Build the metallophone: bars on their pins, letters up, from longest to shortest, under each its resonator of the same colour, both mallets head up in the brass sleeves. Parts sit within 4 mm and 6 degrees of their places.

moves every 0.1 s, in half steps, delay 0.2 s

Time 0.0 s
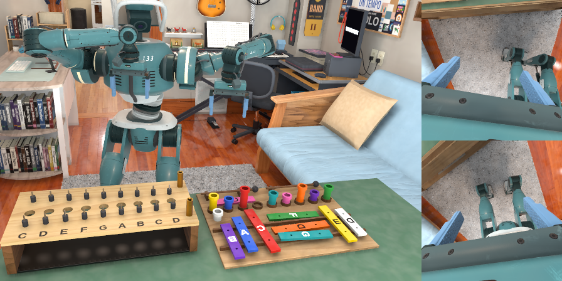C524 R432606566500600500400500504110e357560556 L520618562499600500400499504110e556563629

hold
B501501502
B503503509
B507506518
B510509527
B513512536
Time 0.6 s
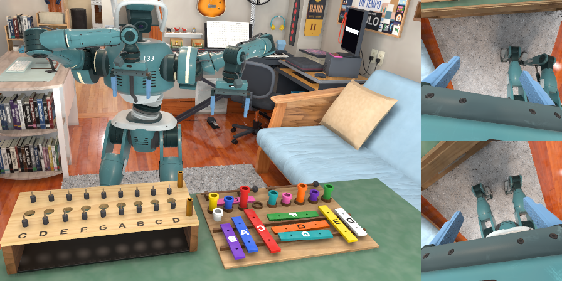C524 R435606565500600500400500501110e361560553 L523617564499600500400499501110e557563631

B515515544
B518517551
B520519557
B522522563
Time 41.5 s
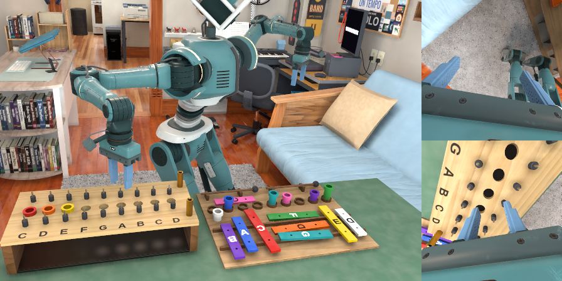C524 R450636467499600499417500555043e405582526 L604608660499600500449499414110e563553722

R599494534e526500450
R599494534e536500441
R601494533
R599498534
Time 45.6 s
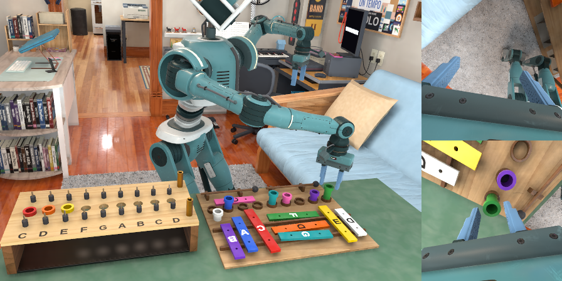C524 R611663522500600500416500554043e538594511 L604608660499600500449499414110e563553722

hold
R500500500500500500481
hold
hold
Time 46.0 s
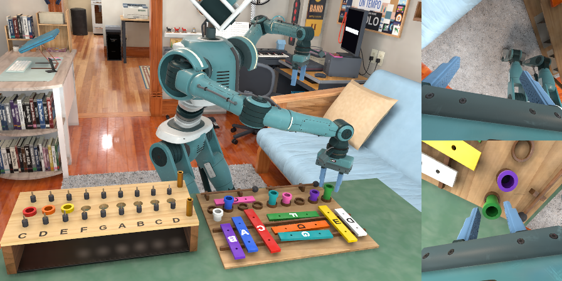C524 R611664522500600500416500554038e538594511 L604608660499600500449499414110e563553722

hold
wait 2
R500472500500500500504
R496444500
R472434490
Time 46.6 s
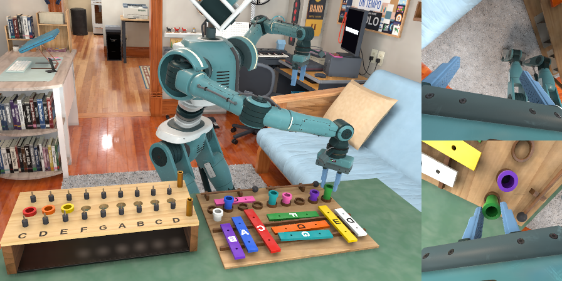C524 R611664522500600500416500554031e538593511 L604608660499600500449499414110e563553722

R445440482
R423456472
R408474467
R403482467
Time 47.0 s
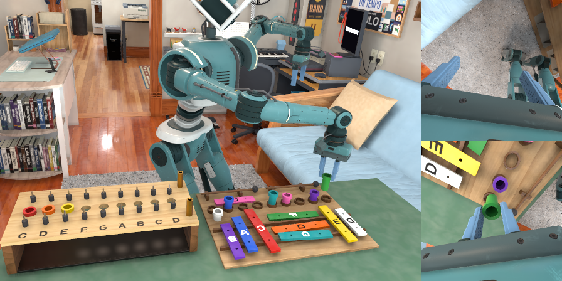C524 R603650520501600499416501554031e528586499 L604608660499600500449499414110e563553722

R402482468e413480444
R401482466 Le500498500
R401482466
R403482465
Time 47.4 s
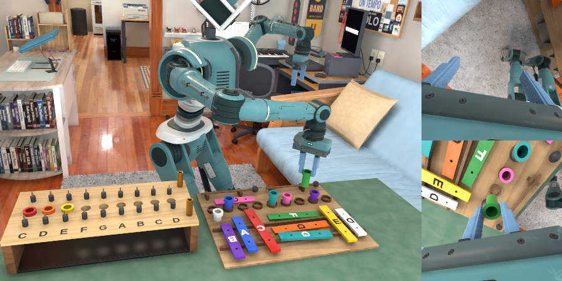C524 R582646512501600499416501554031e508582486 L604608660499600500449499414110e562554722

R401484466
R401482466
R402482468
R403482467
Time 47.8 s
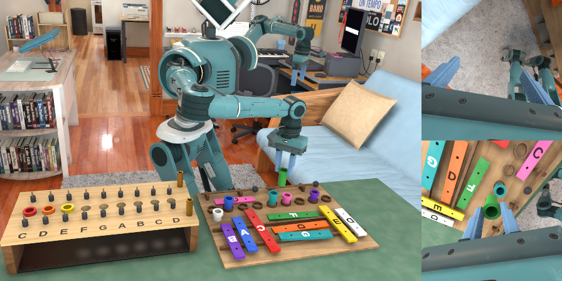C524 R560641504501600499416501555031e485580480 L604608660499600499449499414110e563553722

R403482465
R403482465
R403482467
R402482468
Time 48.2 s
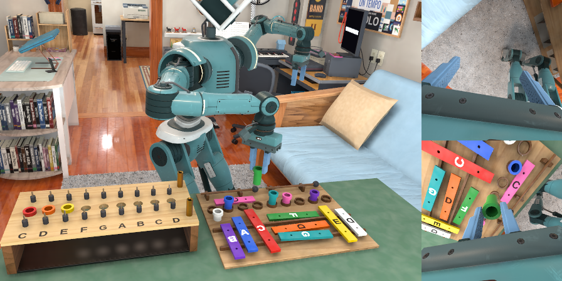C524 R539637497501600499416501554031e461579480 L604608660499600499449499414110e563553722

R403482467
R403482465
R403482467
R403482467
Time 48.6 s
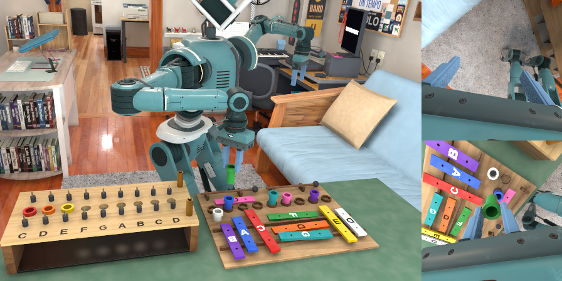C524 R517633489501600500416501554031e438580489 L604608660499600499449499414110e563553722

R403484467e426518562
R403484467e433516561
R403486467e443510561
R403490465e451510560
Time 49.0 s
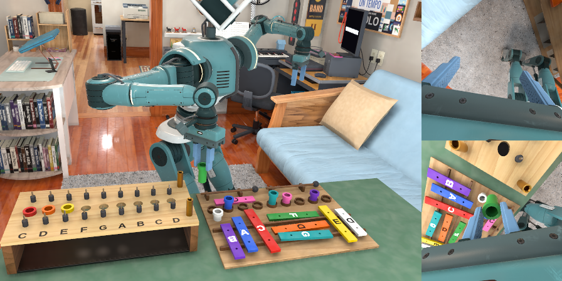C524 R495629482501600499416501554031e420583503 L604608660499600500449499414110e563553722

R403492465e456510560
R401496466e463496557
R401498466e465484556
R403498467
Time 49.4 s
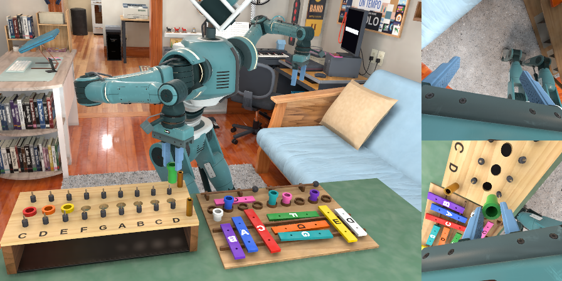C524 R473626474501600500416501554031e410584516 L604608660499600500449499414110e563553722

R403498467
R403498465
R403500465e490504524
R403504465
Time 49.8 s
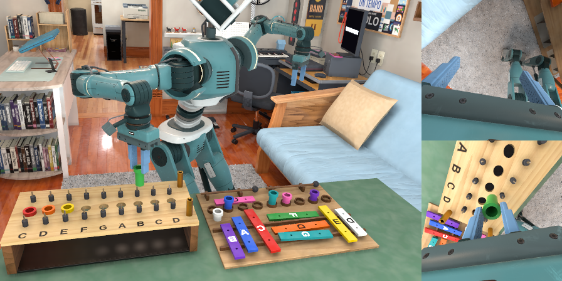C524 R451626466500600500416501554031e405582526 L604608660499600500449499414110e563553722

R406510468
R418524472
R433538476
R456542484e501514497
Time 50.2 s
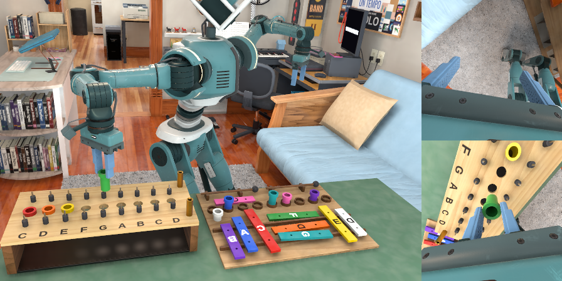C524 R430627459501600500416501555031e404582529 L604608660499600500449499414110e563553722

R477538492
R492522497
hold
hold
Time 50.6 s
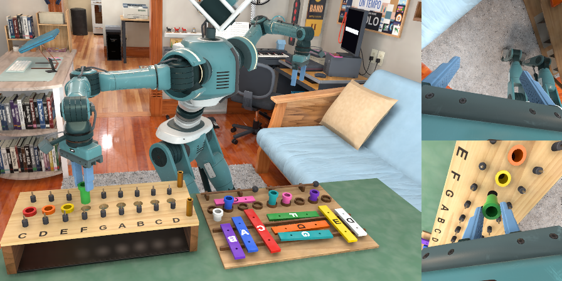C524 R422636456500600500416500555031e404584529 L604608660499600500449499414110e562554722

hold
hold
R501506502
R503514501498502501500
R503516501
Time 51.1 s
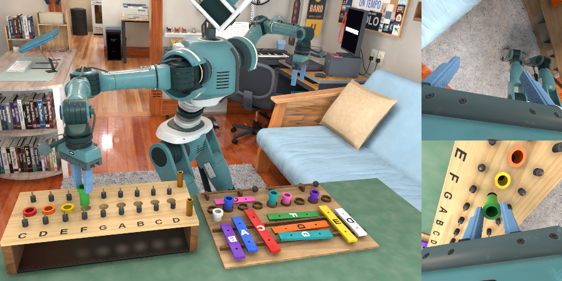C524 R422637456500600499416500554031e404584529 L604608660499600500449499414110e562554722

R500512500
R500512500
R500516500
R500528500
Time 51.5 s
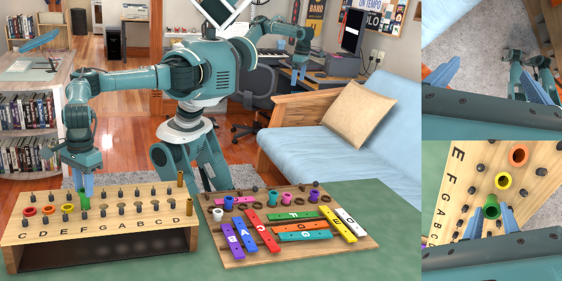C524 R422640456500600499417500555031e403585530 L604608660499600500449499414110e562554722

R500540500e502516499
R502544499
R500538500
R500522500
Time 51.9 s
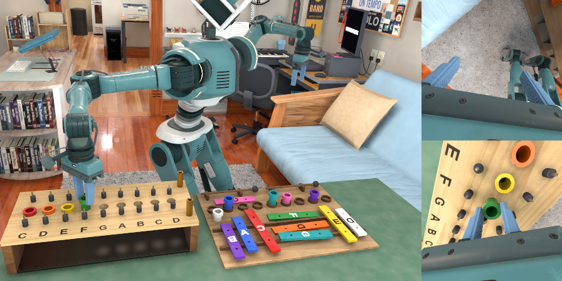C524 R422648456500600499417500555031e404588530 L604608660499600500449499414110e563553722

hold
hold
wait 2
R501500502501500502510
R501500502501500502508
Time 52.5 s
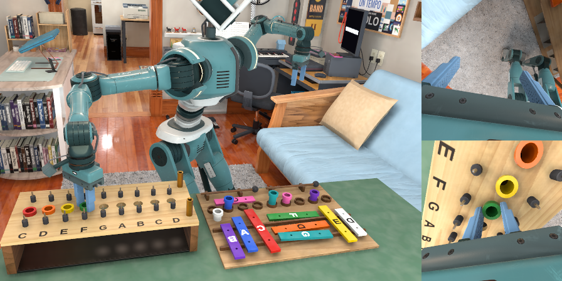C524 R422651456500600498417500555031e404588530 L604608660499600500449499414110e563553722

R500500500
hold
hold
hold
R500472500
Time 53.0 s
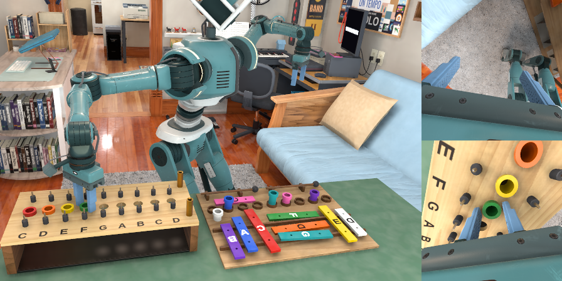C524 R422651456499600499417500555039e404588529 L604608660499600500449499414110e563553722

R505444502e498488501
R532442515e497488503
R565452525500500500504e498494505
R585468531
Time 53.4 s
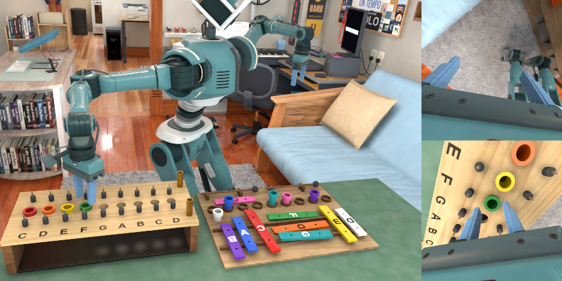C524 R425642457499600499417500555039e403586530 L604608660499600500449499414110e562554722

R595484534
R598492537
R598490537e510506476
R598490537501500497500
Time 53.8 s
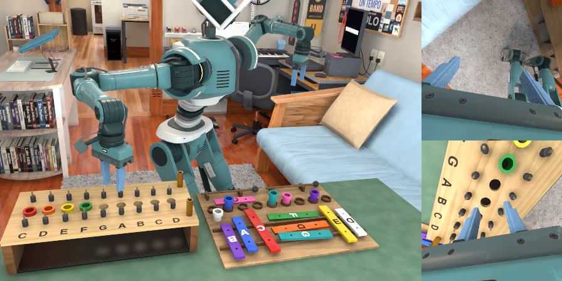C524 R445637465498600498417500555043e404584528 L604608660499600500449499414110e563553722

R600492536
R598494537
R598492537e529498446
R598492537502498499500e539500438
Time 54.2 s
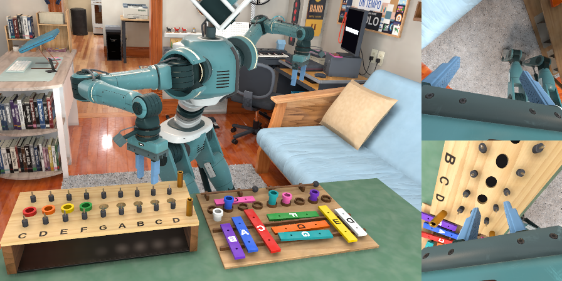C524 R467635473499600499417500555043e408584520 L604608660499600500449499414110e563553722

R598496537e544500436
R598500537
R598504537
R596512537
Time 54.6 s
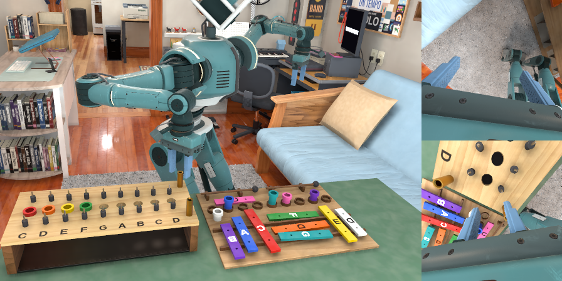C524 R489634481499600499416500555043e418583505 L604608660499600500449499414110e563553722

R595520536
R595526534
R595528534
R595530534
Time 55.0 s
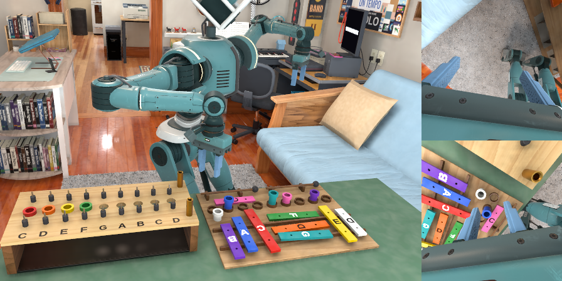C524 R511638490499600499416499555043e436580490 L604608660499600500449499414110e563553722

R593532534
R593530534
R595530534
R595530534
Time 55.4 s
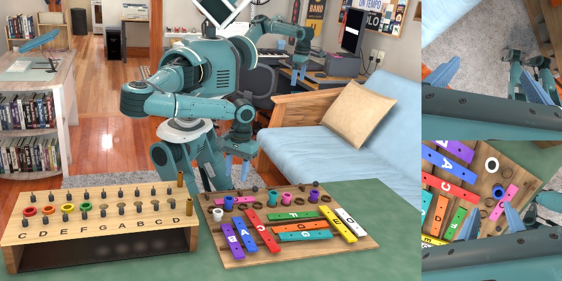C524 R532645498499600500416499555043e459580481 L604608660499600500449499414110e563553722

R593530534
R587528530
R577526528e586506507
R554526520
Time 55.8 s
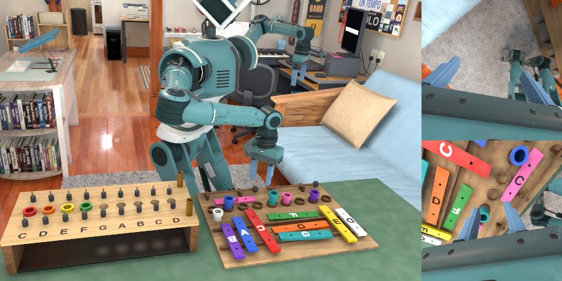C524 R552652505499600500416499555043e483583479 L604608660499600500449499414110e563553722

R533522512
R515514505
hold
hold
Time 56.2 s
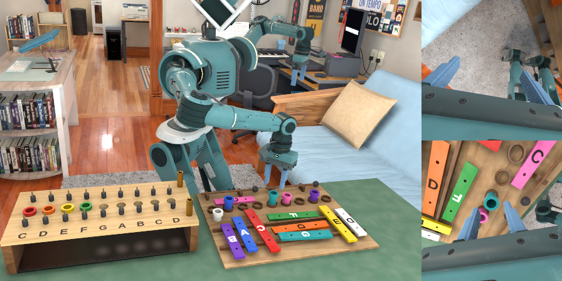C524 R561657509499600500416500555043e493585481 L604608660499600500449499414110e562554722

hold
R500512500
R501524502501500497500
R499530503
R500530500
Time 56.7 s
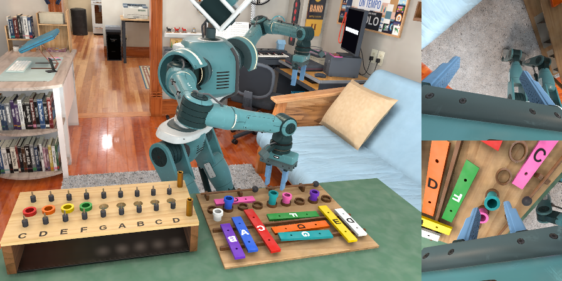C524 R561659509500600500416500554043e493586481 L604608660499600500449499414110e562554722

R500526500
R500518500
R500510500
hold
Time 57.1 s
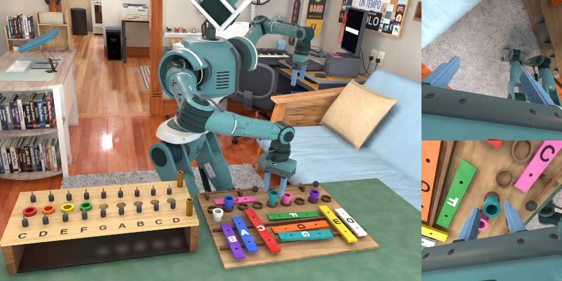C524 R561665509501600500416500555043e493588481 L604608660499600500449499414110e562554722

hold
R500500500500500500481
hold
hold
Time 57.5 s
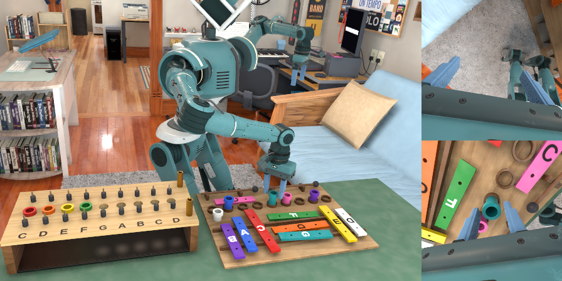C524 R561666509501600500416501555042e493589481 L604608660499600500449499414110e562554722

hold
hold
hold
R497470499
R488444497500500500504
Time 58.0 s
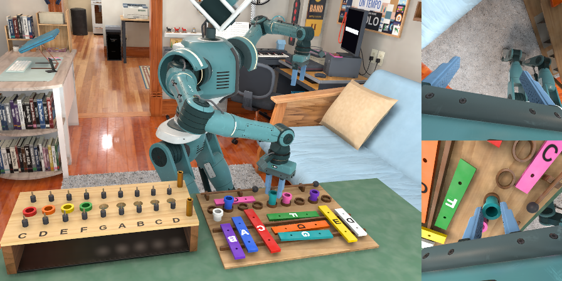C524 R561666509501600500416501555031e493589481 L604608660499600500449499414110e562554722

R457440486
R425448471
R411452464
R407454466501500502500
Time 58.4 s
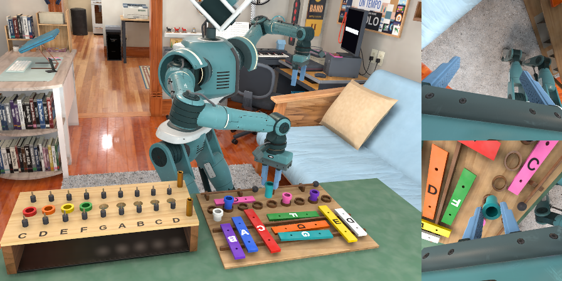C524 R552654505501600500416501555031e481584479 L604608660499600500449499414110e563554722

R407456466
R406456464
R406456464
R407456466
